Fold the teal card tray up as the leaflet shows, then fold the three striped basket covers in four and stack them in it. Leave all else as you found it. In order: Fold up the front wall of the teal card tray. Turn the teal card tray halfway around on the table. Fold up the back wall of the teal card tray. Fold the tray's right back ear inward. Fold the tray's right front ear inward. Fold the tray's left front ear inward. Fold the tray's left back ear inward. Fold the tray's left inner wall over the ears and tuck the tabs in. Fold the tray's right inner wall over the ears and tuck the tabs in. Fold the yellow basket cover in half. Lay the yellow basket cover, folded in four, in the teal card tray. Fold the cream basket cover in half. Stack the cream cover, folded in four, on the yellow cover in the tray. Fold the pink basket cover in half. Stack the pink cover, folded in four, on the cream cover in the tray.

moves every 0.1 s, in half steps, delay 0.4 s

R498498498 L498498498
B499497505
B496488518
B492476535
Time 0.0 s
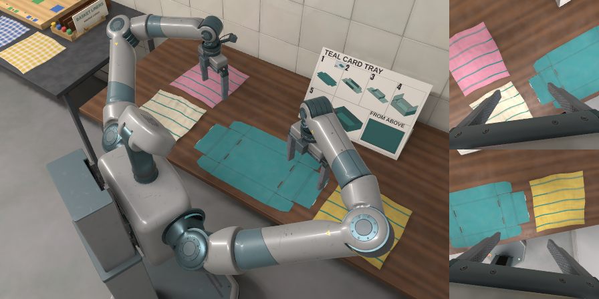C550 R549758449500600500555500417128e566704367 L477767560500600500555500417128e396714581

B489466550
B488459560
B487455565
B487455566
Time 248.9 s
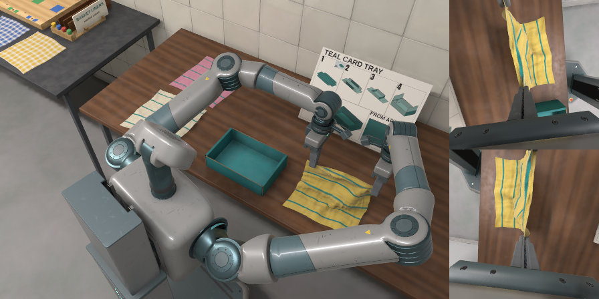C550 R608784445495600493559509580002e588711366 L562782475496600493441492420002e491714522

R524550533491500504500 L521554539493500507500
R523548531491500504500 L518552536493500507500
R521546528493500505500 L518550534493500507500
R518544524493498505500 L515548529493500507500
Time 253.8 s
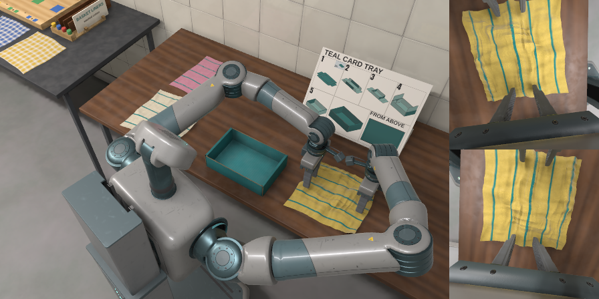C550 R602805446500600500557500582046e591718363 L561804474500600500443500418046e493724523

L498506502
R498500502
hold
R498500500500500498494 L496500501500498500493
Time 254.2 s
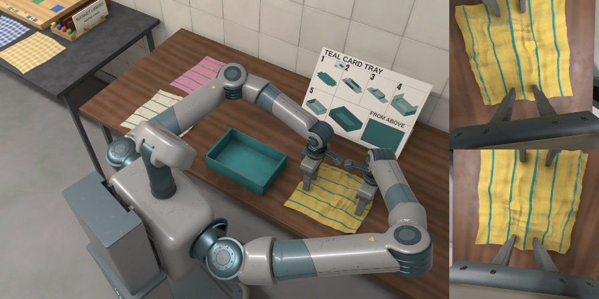C550 R602809446500600500557500582046e591720364 L562809474500600500443500418046e494726523

hold
R498500500500500500490 L498500500500500500490
L498500500500500500503
R498500502500500500510
hold
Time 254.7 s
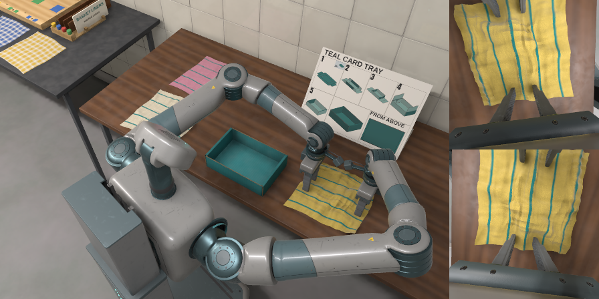C550 R602809446500600500557500582046e591721364 L562809474500600500443500418046e494726523

hold
hold
hold
hold
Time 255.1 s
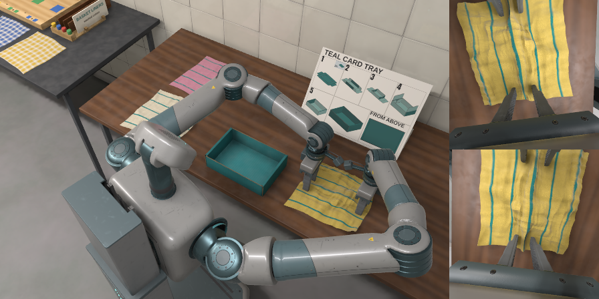C550 R602809446500600500557500582032e591721364 L561809474500600500443500418042e494726523

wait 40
R498500500500500500493 L498500500498500500493
hold
hold
L498500500500500500503
R498500500500500500497 L498500500500500500497
hold
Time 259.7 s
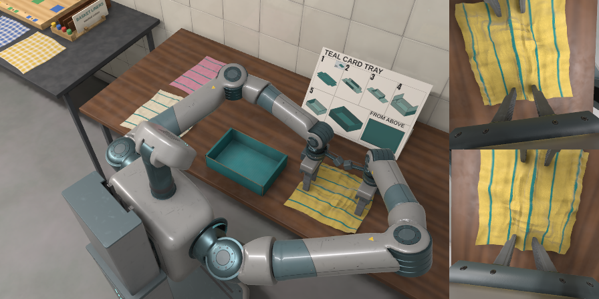C550 R602809446500600500557500582041e591721364 L561809474500600500443500418042e494726523

hold
hold
R498500500500500500496 L496500499500500500496
hold
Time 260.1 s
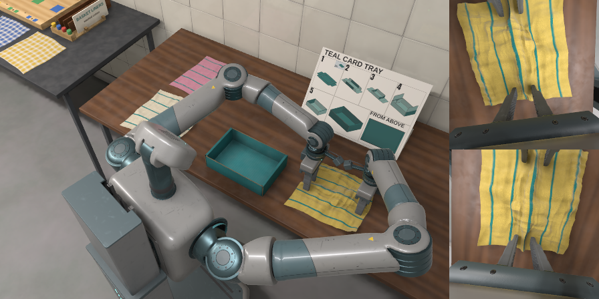C550 R602809446500600500557500582033e591721364 L562809474500600500443500418035e494726523

hold
hold
R498500500500500500496 L498500500500500500496
hold
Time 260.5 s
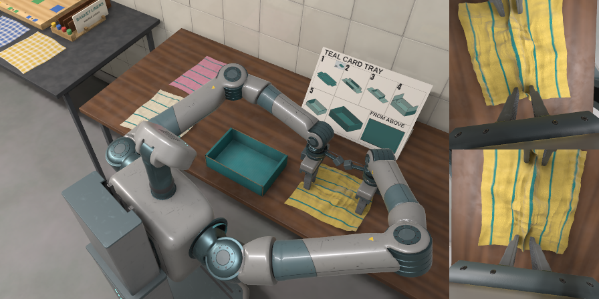C550 R602809446500600500557500582029e591721364 L562809474500600500443500418029e494726523

hold
hold
R498500500500500500495 L498500500500500498496
hold
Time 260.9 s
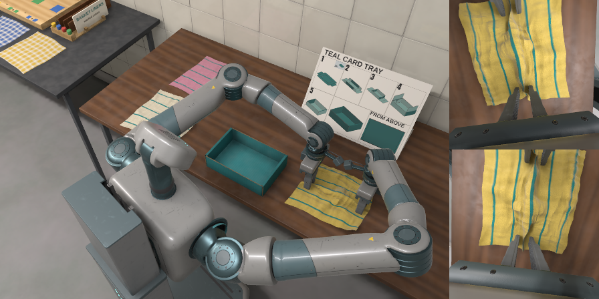C550 R602809446500600500557500582025e591721364 L561809474500600500443500418025e494726523

hold
hold
R498500500500500500496 L498500502500500500495
hold
R498500500500500500496 L498500502500500500496
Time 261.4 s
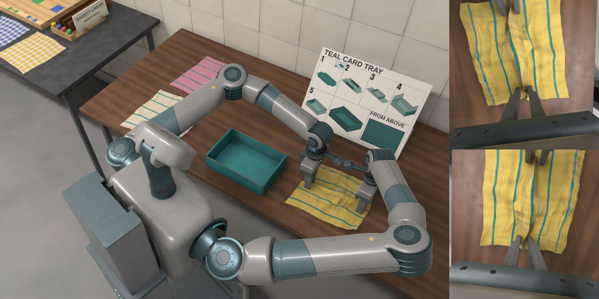C550 R602809446500600500557500582020e591721364 L561809474500600500443500418021e494726523

hold
R498500500500500500494 L498500500500500500494
R498500500500500500494 L498500500500500500494
R498500500500500500495
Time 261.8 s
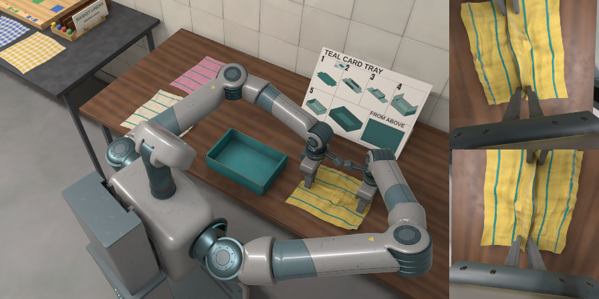C550 R602809446500600500557500582017e591721364 L561809474500600500443500418016e494726523

R498500500500500498495
hold
hold
hold
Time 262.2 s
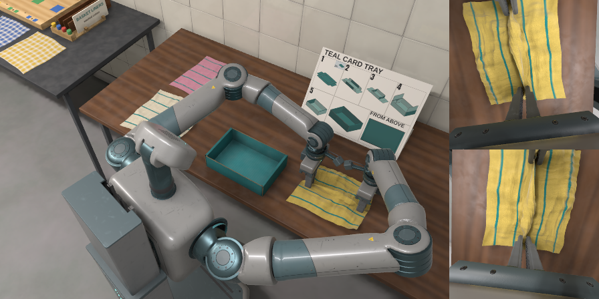C550 R602809446500600500557500582009e591721364 L561809474500600500443500418008e494726523

hold
hold
hold
hold
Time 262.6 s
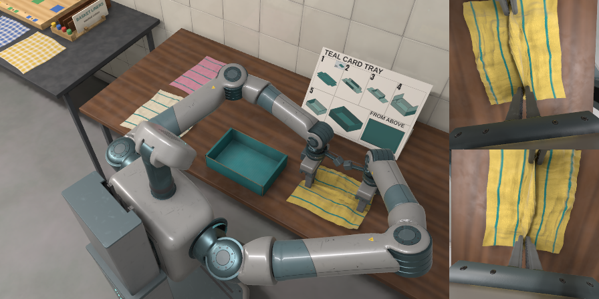C550 R602809446500600500557500582008e591721364 L561809474500600500443500417008e494726523

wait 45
R498486500 L498486502
R498470500 L496470501
R498454500 L496454501
R498446500 L496448499
R496442497 L496444499
R497438495 L496442499e495468493
R495434493 L493436495e493464493
R492428488500502500500 L489430492500502500500e491462492
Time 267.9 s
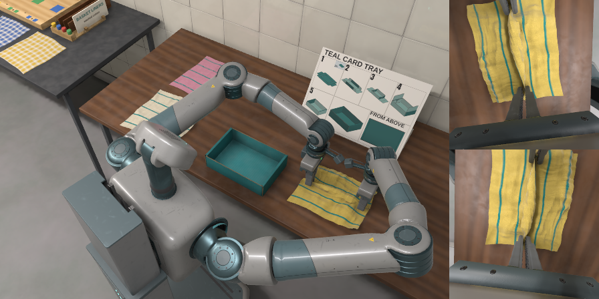C550 R602806446500600500557500582007e591719364 L561805474500600500444500417008e493724523

R487430483 L484430487e491464492
R486432479 L483432485e491466492
R482444474 L479442480e494470491
R481456472 L478454478e496476491
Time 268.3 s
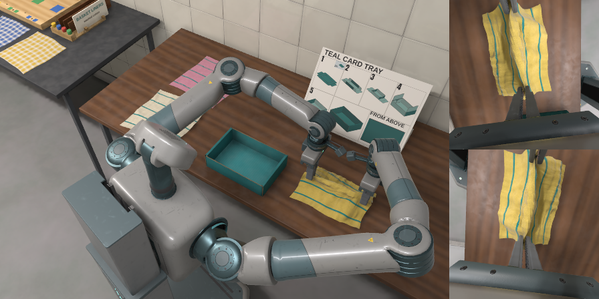C550 R602795446500600500557500582007e590715362 L561796474500600500443500418008e492719523

R478466467 L475466473500502500500e495480493
R474474465498502502500 L471474468e498482491
R471478460 L468478464e498484491
R466482455 L465482459e500484490
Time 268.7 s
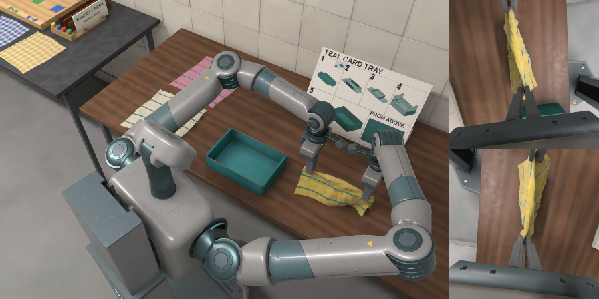C550 R600784442500600501557499582007e587711358 L559784471500600500443500418008e490712521

R464484451500502500500 L463482457e500484488
R461484448 L460486452500502500500e500484488
R459488448 L459488450e503486484
R459490450 L459492450e503488484
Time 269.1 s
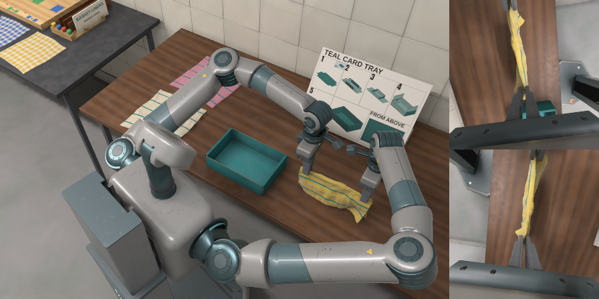C550 R597780437500600500558500582007e586709352 L555780467500600500442500418008e489708520

R461494450 L460494452e505490485
R464496453 L463496457500502502500e505490485
R474496467 L473496469
hold
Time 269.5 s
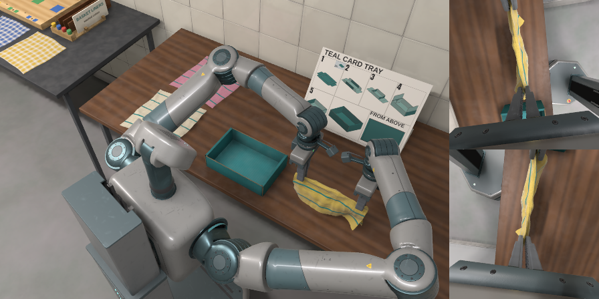C550 R590777427500600500559500581007e584710343 L548777457501600500442501419008e489704518

hold
hold
hold
hold
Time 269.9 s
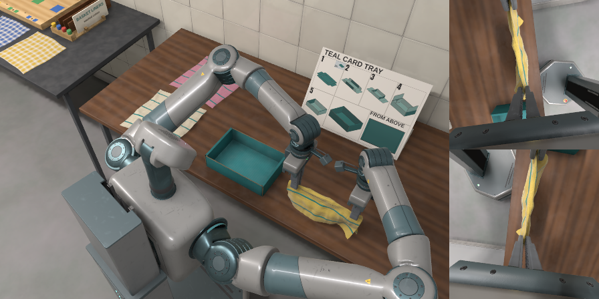C550 R585776420500600500559500581007e582712335 L543776450500600500441501419008e489702515

hold
hold
hold
hold
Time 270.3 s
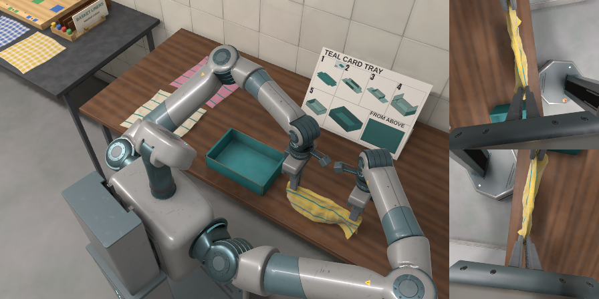C550 R584776419500600500559500581007e582712334 L542776449500600500441500419008e489702515

R498498500
hold
hold
hold
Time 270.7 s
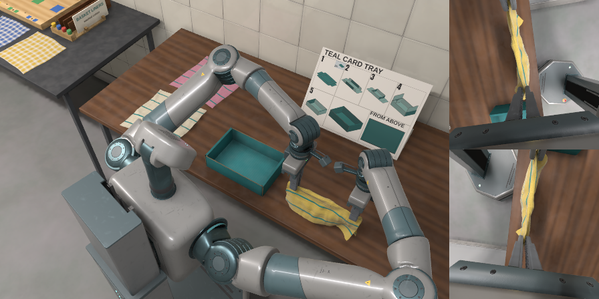C550 R584776419500600500559500581007e582712334 L542776449500600500441500419008e489702515

hold
R494510497 L492512499
R491524496498502500500 L488524500498500500500
R494530501493502503500 L491532504493500505500
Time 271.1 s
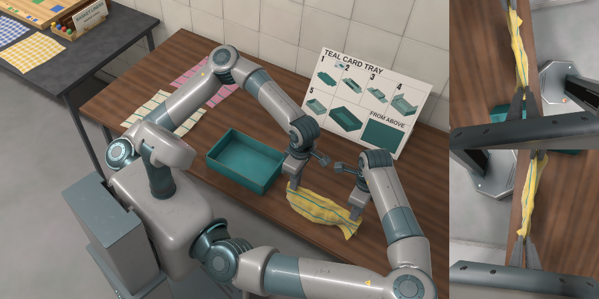C550 R584776419500600500559500581007e582712334 L542776449500600500441500419008e489702515

R500528510488502508500 L498528510488500508500
R512524521484500511500 L508524520484500511500
R519522528481500513500 L517522528481500513500
R523522531481500513500e519486581 L520524532481500515500
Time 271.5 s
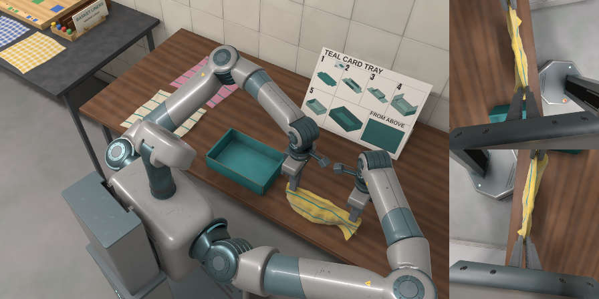C550 R584777419500600500559500581007e582713334 L542777449500600500441500419008e490703515

R523524531481500515500 L522526533481500515500
R523526531479500514500 L520526532481500515500
R521528530479500514500 L520528532479500514500
R520530532479500514500 L520530534479500516500
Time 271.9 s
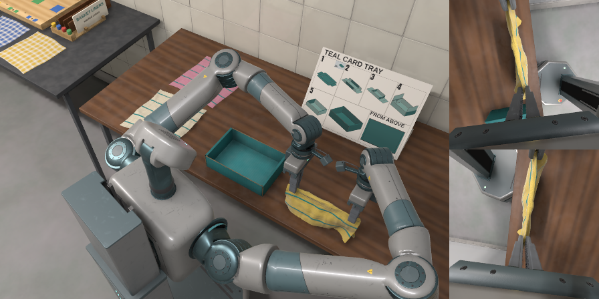C550 R585783421495600493559509580007e585712343 L542782451495600493441491420008e490710520

R520530532479500514500 L520532534479500516500
R521532530479500514500 L520532532479500516500
R521532530479500514500 L521534530479500514500
R519534528479500512500 L519534530481500515500e516558493
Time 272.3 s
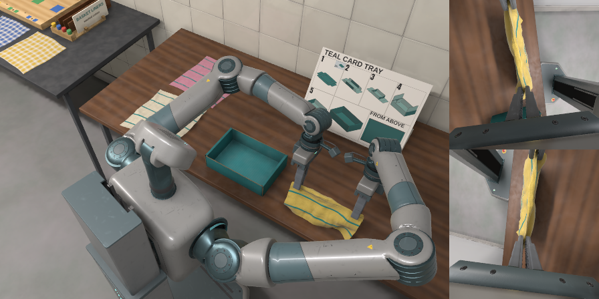C550 R589788427484597479557526578007e588711358 L547788457485597479443475422008e491721525

R519534528479500512500 L519534530481500515500e514552488
R519534528481500513500 L517534530481500515500
R519532528481500513500 L517534528481500513500
R519530528484498511500 L518532526484500511500
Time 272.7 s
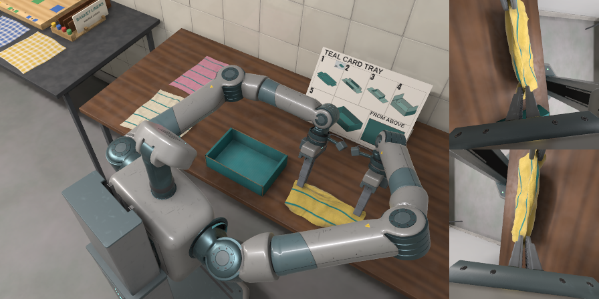C550 R593794433475591467554541573007e590715374 L551793463476591467446459427008e493732526

R518528526484498509500 L517528528486500512500
R518522526486500508500 L517522528488500510500
R516518525489500506500 L516518525490500508500
R511510518 L509510518493500505500
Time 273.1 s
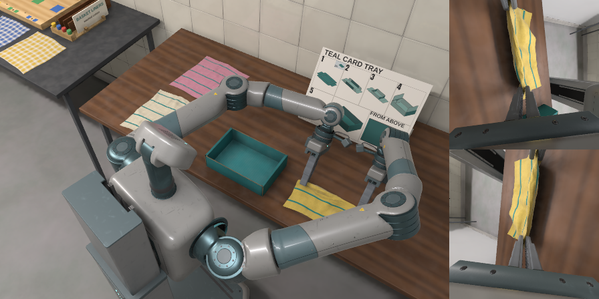C550 R597800438467584457550554568007e591721389 L555800468468584456450446432008e495741525

hold
hold
hold
hold
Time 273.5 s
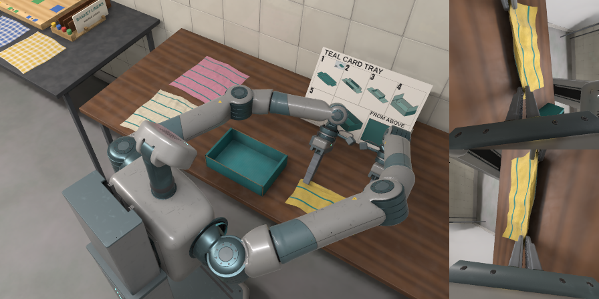C550 R600804442463578450546562563007e590728402 L558804472463578450454438437008e499748520

R498496498500500500516 L496496499502500500512
R497494495 L496494499
R495490495 L494490497
R494488497 L494488497
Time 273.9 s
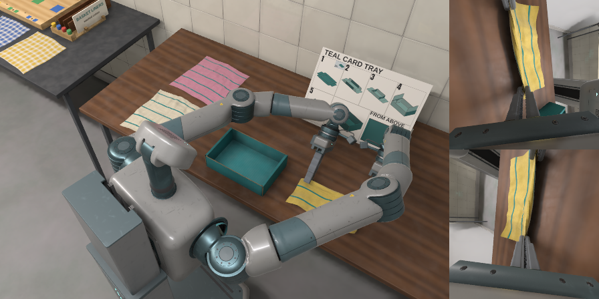C550 R601805444462577448545564562002e589730405 L559805474462576448455435438008e500750518

R500482502 L498484502
R504478509 L502478509
R510466520 L511466518
R516456525500498500512 L516456525500500498510
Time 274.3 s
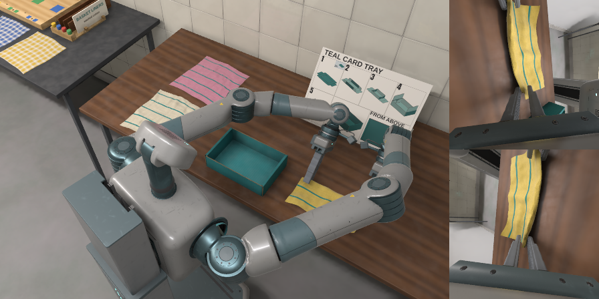C550 R601805443462577448545564562018e589729404 L559805474462577448455436438020e500749518

R512452523506494501500 L513456519507494497500
R506454513512488500500 L502460509515490497500e493456505
R499458504516484501500 L494462499521484496500e486452522
R498458502518480501500 L491462494523482494500e476448528
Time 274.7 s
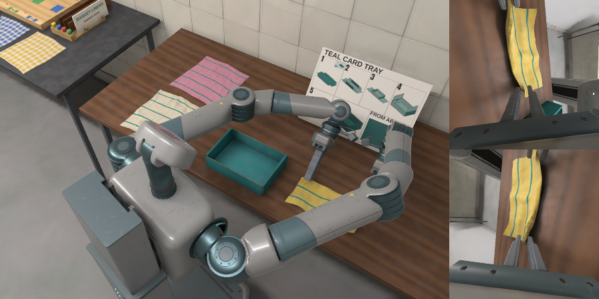C550 R602801444462577448545564562018e588728406 L560801475462577448455436438020e500748517

R498460502520478502500 L491464492526480493500
R497460506522478502500 L493466495526480493500
R497464506522478502500 L493466495528480493500
R497468504522478502500 L491470492525480495500
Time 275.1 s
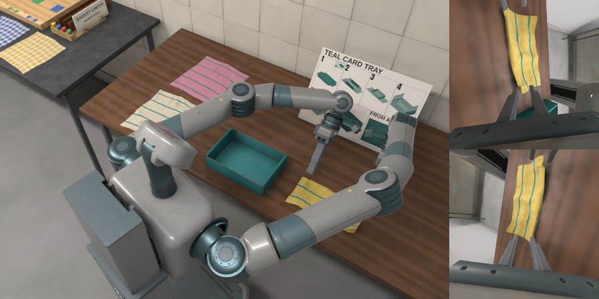C550 R604794447464579451541561568030e587724407 L562794477466581452457441431030e500740518

R497480504516484503500 L493478493519486495500e493482503
R498488502 Le499514504
Le506540503
Le508550501
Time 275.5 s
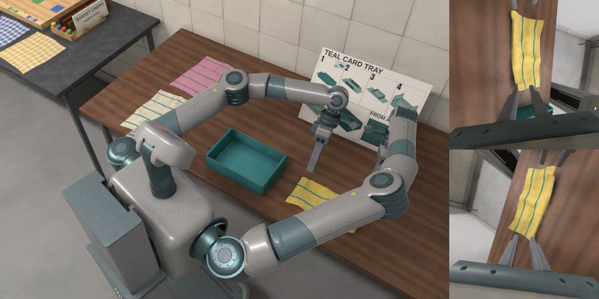C550 R604787448470585457531552580030e588719401 L561788476474589462464455418030e495731523

R496498499500498500516 L496498499500498500516e510552500
R496496499506490501500 L494494497509492498500e504520501
R496492501512480502500 L491490492519484495500
R496492501515472505500 L488488488521474494500
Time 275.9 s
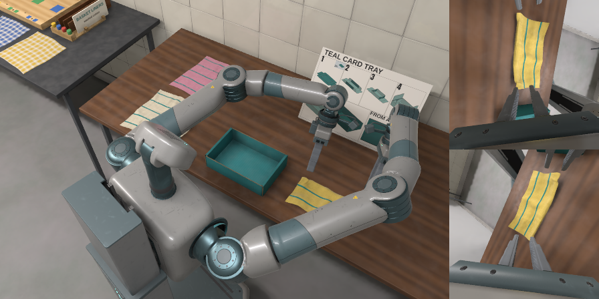C550 R604785448471587461524546585030e588717398 L560786475478592468469463413030e494730524

R496492501515468505500 L485490483519468495500
R496494501515466505500 L483494481517462497500
R495496503515466505500e500496490 L482496478515460497500e488470510
R495494503515464507500 L478496474515460497500
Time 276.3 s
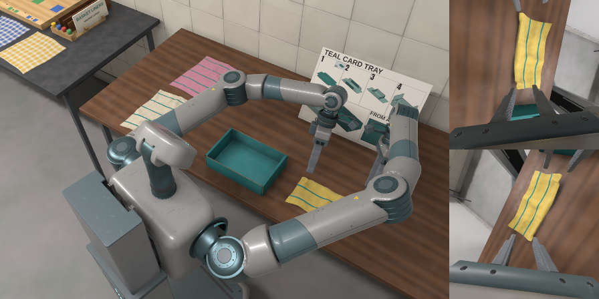C550 R604785449473588462519544588046e588717396 L560785475480594471472467410046e494734525

R496494501515464507500 L477494471515460495500
R493494503517464507500 L477496469515460495500e494482501
R493496503517464507500 L479496470515460495500e499484496
R493496505515464507500 L479496470515460497500
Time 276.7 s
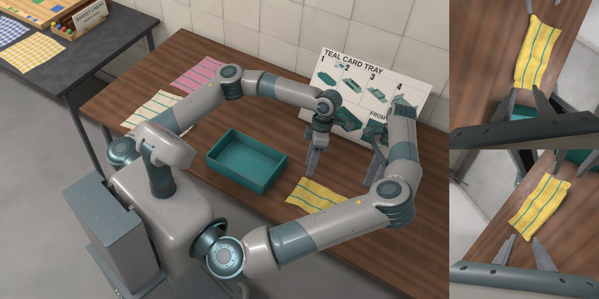C550 R604784449477591465500536593046e589716393 L558785472488597479492478403046e492729526

R493496505515464505500 L483496470515460497500
R491498504515466505500 L487496469515460495500
R489498504515466505500 L491498470515460495500
R489498504515466507500 L497496471513460494500
